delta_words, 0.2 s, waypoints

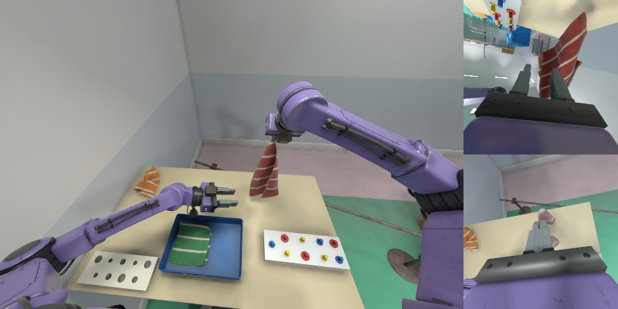R 148 310 414, 5 79 62, 100 0 -9, 2. L 4 524 308, 92 34 18, -19 1 98, 39. Base. Head 3 44. Camera 1537, 0 70 72, 100 0 0

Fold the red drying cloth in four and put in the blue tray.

R right 0 tipaway 0 close 2 L right 0 tipaway 0 B500500500
